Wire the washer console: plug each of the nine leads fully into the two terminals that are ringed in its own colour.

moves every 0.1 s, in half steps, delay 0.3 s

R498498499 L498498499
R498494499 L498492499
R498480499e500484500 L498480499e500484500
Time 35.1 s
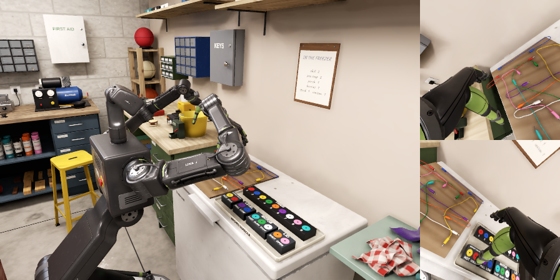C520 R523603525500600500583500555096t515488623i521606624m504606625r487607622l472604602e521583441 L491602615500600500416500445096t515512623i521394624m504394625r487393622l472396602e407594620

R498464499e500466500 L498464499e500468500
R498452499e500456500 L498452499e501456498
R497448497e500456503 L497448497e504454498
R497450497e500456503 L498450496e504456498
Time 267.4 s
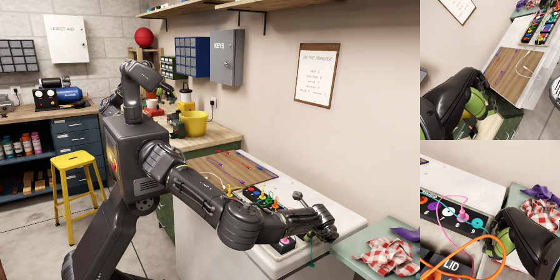C520 R594662448481593532586500551011t517528607i518566608m507544574r490541566l478539560e522597380 L444577603500600500400500498012t518472606i518434608m507456574r490460566l478461559e368583598

hold
hold
hold
R499496502
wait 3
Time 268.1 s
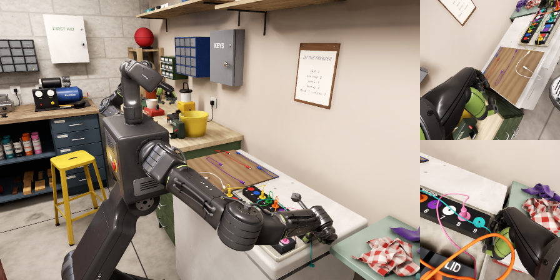C520 R594663449481593532586500551011t517528607i518566608m507544574r490541566l478539560e522598380 L444577603500600500400500498012t518472606i518434608m507456574r490460566l478461559e368583598

Rt500505500i500495500
hold
Ri500495500
Ri500495500
Rt500501500i500495500
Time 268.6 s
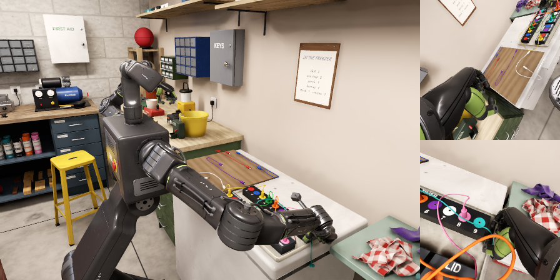C520 R594663449481593532586500551008t517531607i518563608m507544574r490541566l478539560e522598380 L444577603500600500400500498012t518472606i518434608m507456574r490460566l478461559e368583598

Rt500498500i501495500
Rt500496500i501495500
Ri501495500
Ri500495500
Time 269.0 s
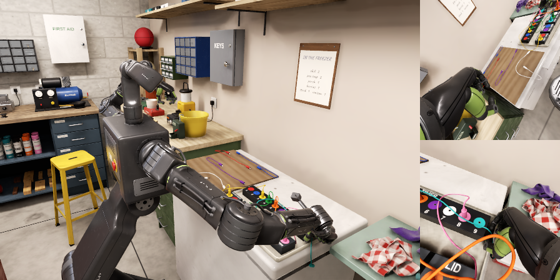C520 R594663449481593532586500551002t517534607i518557608m507544574r490541566l478539560e522598380 L444577603500600500400500498012t518472606i518434608m507456574r490460566l478461559e368583598

Ri500495499
Rt500502499i500499499
Rt501505498i501498498m500500498r500500499l501500499
Rt500505500i500497499m499500500r500500501l501500500
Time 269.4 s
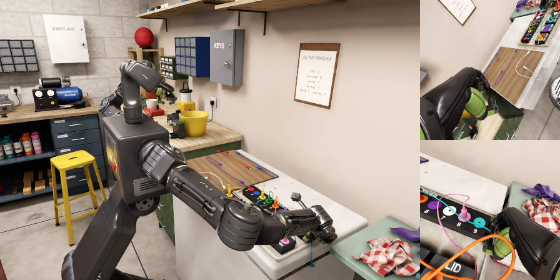C520 R594663449481593532586500551003t517530607i519551608m507544574r490541566l478539560e522598380 L444577603500600500400500498012t518472606i518434608m507456574r490460566l478461559e368583598

Rt500504501r500500501
Rt500504501i500498500m500500501
Rt500505500
Rt500506499
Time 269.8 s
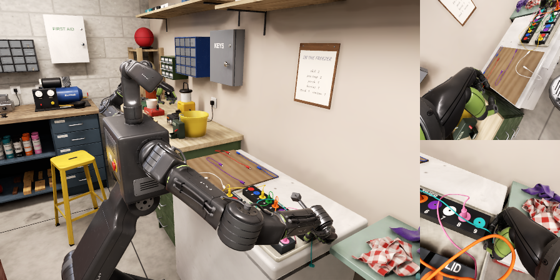C520 R594663449481593532586500551000t518534606i520549607m506544574r490540566l479539559e522598380 L444577603500600500400500498012t518472606i518434608m507456574r490460566l478461559e368583598

Rt500502499
Rt501504497i501495497m500500499r500500499l500500499
Rt501507496i502493495m500500497r500500497l500500497
Rt501508496i502492495
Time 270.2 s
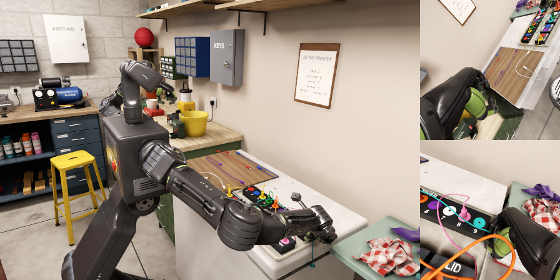C520 R594663449481593532586500551000t517537607i519550608m506544574r490540566l479539560e522598380 L444577603500600500400500498012t518472606i518434608m507456574r490460566l478461559e368583598

Rm500500497r500500497
Rm500500497r500500497l501500498
Rm500500497l501501498
Rm500500497r500500497l501501498
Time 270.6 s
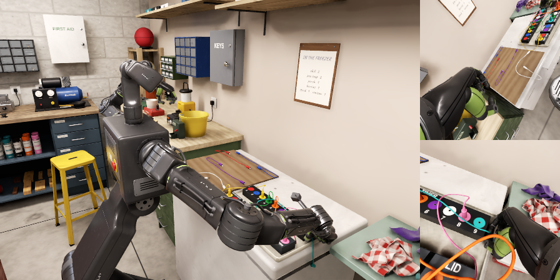C520 R594663449481593532586500551000t518537606i520549607m507544571r490540564l479539557e522598380 L444577603500600500400500498012t518472606i518434608m507456574r490460566l478461559e368583598

R501492498m500500497r499500497l500500498
R504482495m500500497l500500498
R508468491m500500497r500501497l500500498
R513452488m500500497l500501498
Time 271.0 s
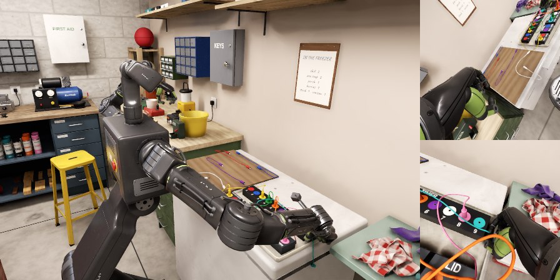C520 R594663449481593532586500551000t518537606i520549607m507544568r491540560l480540555e522598380 L444577603500600500400500498012t518472606i518434608m507456574r490460566l478461559e368583598

R516440485m500501498r500501498
R519436484m500501498r499501499l500501499
R517436486r499501499e504482501
R517436486l500501499
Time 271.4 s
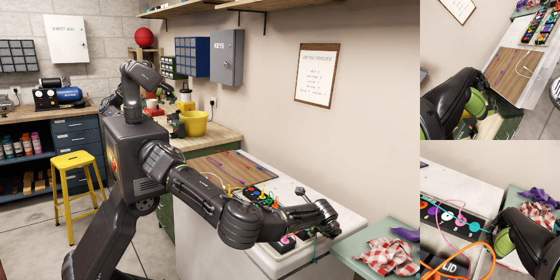C520 R596655447481593532586500551000t518537606i520549607m507544564r490541557l479541552e522596380 L444577603500600500400500498012t518472606i518434608m507456574r490460566l478461559e368583598

R519436487r500502499
R521438491
R528438498500500500500
R535444512t501508496
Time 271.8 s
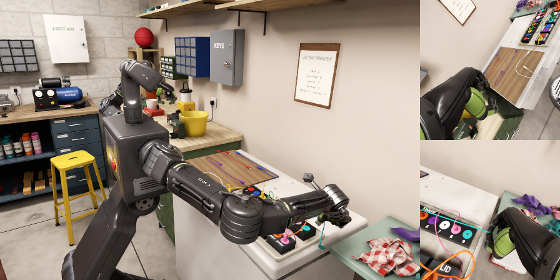C520 R600641444481593532586500551000t518537607i519549608m507545562r490542556l478542551e522593380 L444577603500600500400500498012t518472606i518434608m507456574r490460566l478461559e368582598

R540450521
R540456530
R538464541
R536472547
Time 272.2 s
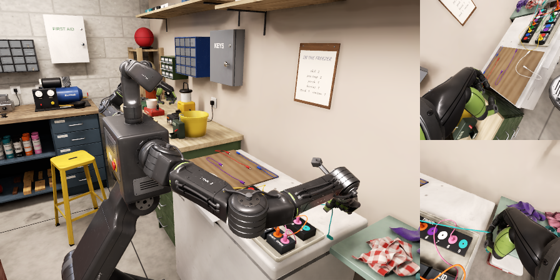C520 R606629446481593532586500552000t518537606i519549608m507545562r490543556l478542551e527593384 L444578603500600500400500498012t518472606i518434608m507456574r490460566l478461559e368582598

R534480553
R532488554
R529492552
R525494545
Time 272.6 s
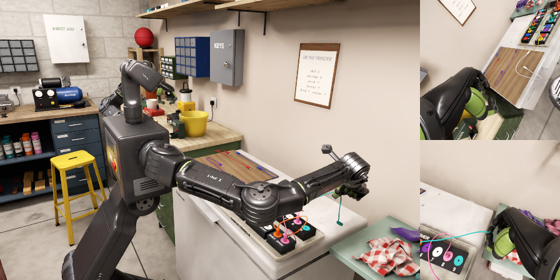C520 R615622455480593532586500552000t518537606i520549607m507545562r490543556l478542551e535593396 L444577603500600500400500498012t518472606i518434608m507456574r490460566l478461559e368582598

R518494534
R513496525
R508496515
R506498508
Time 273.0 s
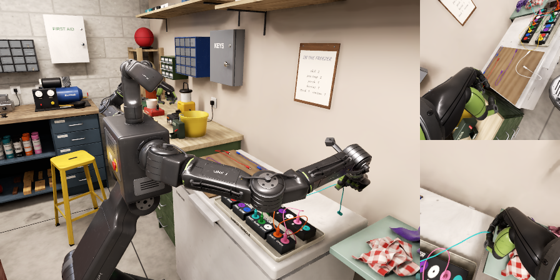C520 R621621466480593532586500552000t518537606i520549607m507545562r490543556l478542551e542592409 L444578603500600500400500498012t518472606i518434608m507456574r490460566l478461559e368582598

R503498503
hold
hold
hold
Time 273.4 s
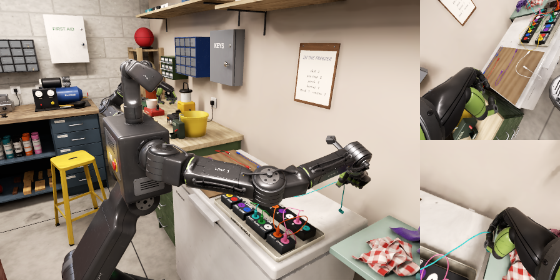C520 R623621470480593532586500552000t518537606i520549607m507545562r490543556l478542551e544591414 L444577603500600500400500498012t518472606i518434608m507456574r490460566l478461559e368582598

hold
R499502510
R500504521
R503510539e508498528
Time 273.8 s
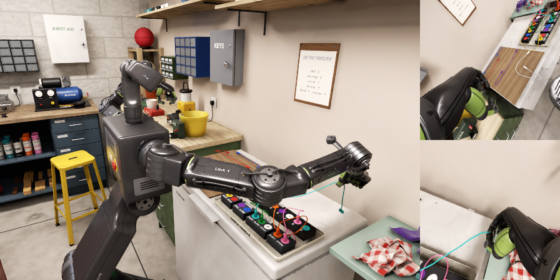C520 R624621470481593532586500552000t518537606i520549607m507545562r490543556l478542551e544591414 L444577603500600500400500498012t518472606i518434608m507456574r490460566l478461559e368582598

R505514552e510494538
R507514559e509498548
R507512559
R506514558
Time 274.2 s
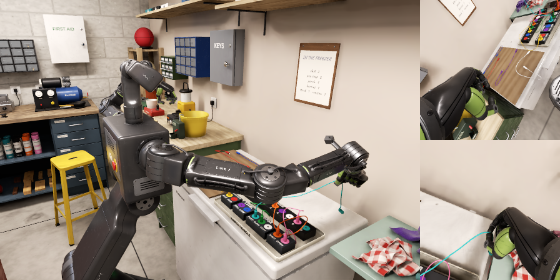C520 R624623476480593532586500552000t518537606i520549607m507545562r490543556l478542551e545591418 L444577603500600500400500498012t518472606i518434608m507456574r490460566l478461559e368582598

R506514558
R507516556
R505518555
R501528548
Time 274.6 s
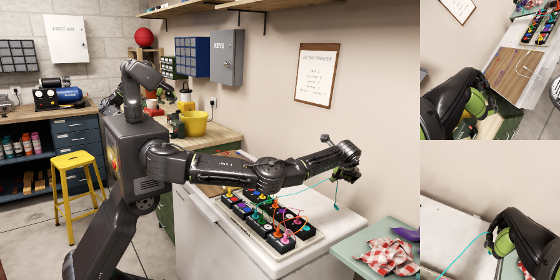C520 R626626489480593532586500552000t518537606i520549607m507545562r490543556l478542551e546591429 L444578603500600500400500498012t518472606i518434608m507456574r490460566l478461559e368582597

R496538539
R491548526
R487554515
R479556509
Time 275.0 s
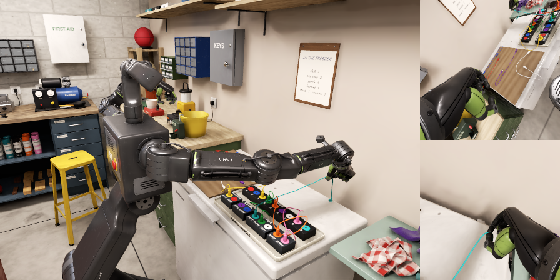C520 R627632501480593532586500552000t518537606i520549607m507545562r490543556l478542551e547591443 L444578603500600500400500498012t518472606i518434608m507456574r490460566l478461559e368582597

R472554502
R466550497
R460546494e495530445
R458546493
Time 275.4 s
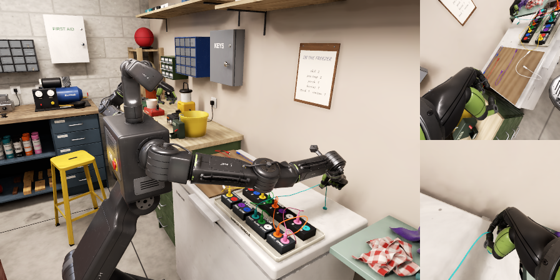C520 R624644505480593532586500552000t518537606i520549607m507545562r490543556l478542551e546598442 L444578603500600500400500498012t518472606i518434608m507456574r490460566l478461559e368582597

R458544493
R463538494
R468530494
R472524492
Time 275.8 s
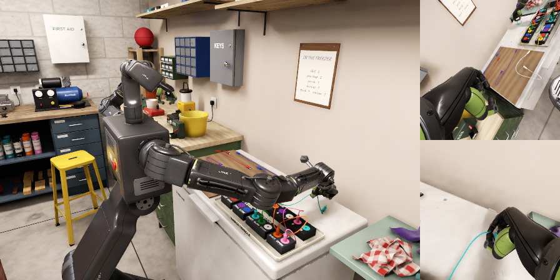C520 R615655504481593532586500551000t518537606i520549607m507545562r490543556l478542551e544605431 L444578603500600500400500498012t518472606i518434608m507456574r490460566l478461559e368582598

R477518493
R484512494
R490506496
hold
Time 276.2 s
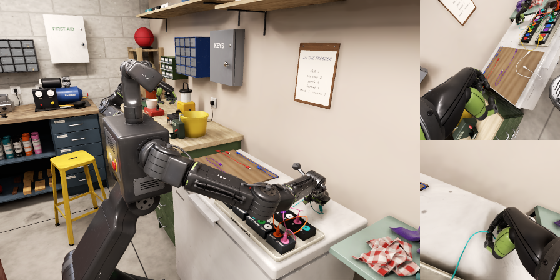C520 R609662503481593532586500551000t518537606i520549607m507545562r490543556l478542551e542609424 L444577603500600500400500498012t518472606i518434608m507456574r490460566l478461559e368582598

R498498499
R498498499
hold
hold
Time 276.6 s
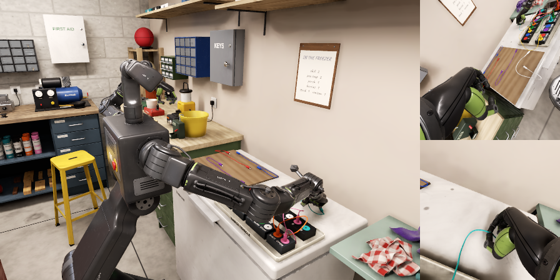C520 R607663503481593532586500551000t518537606i520549607m507545562r490543556l478542551e542610422 L444577603500600500400500498012t518472606i518434608m507456574r490460566l478461559e368582598

hold
hold
hold
hold
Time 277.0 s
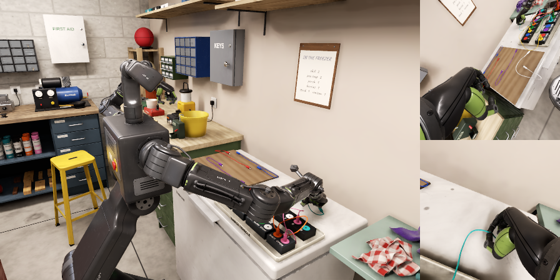C520 R607663503480593532586500551000t518537606i520549607m507545562r490543556l478542551e542610422 L444578603500600500400500498012t518472606i518434608m507456574r490460566l478461559e368582598

hold
R498504499t500507497i501494496
R498510499t500499500i500504499m500499503r500499502l501499502
R498510499t498488502i497520501m499499509r500499505l501498505
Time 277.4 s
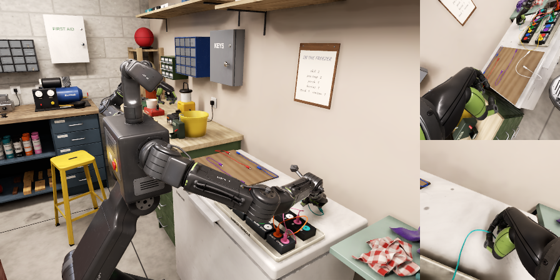C520 R607663503480593532586500551000t518537606i520549607m507545562r490543556l478542551e542610422 L444578603500600500400500498012t518472606i518434608m507456574r490460566l478461559e368582598

R498506499t498480501i496527500m499500508r500497509l501497506
R498504499t498483501i496523500m500500506l500498506
Rt499489500m500500505
Rt499496499r500500502
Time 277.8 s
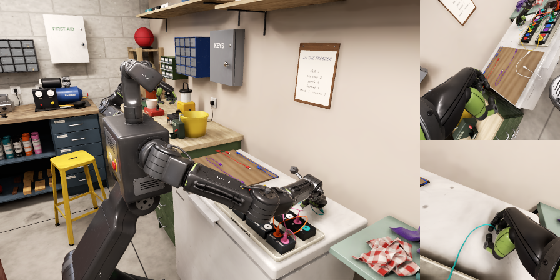C520 R607665503480593532586500551006t517531607i519560608m506544568r490542559l479540554e541611422 L444578603500600500400500498012t518472606i518434608m507456574r490460566l478461559e368582598

R498496499m500500502l500500501
R498490499t501500499
R500482497t501500500
R500466497500502500500
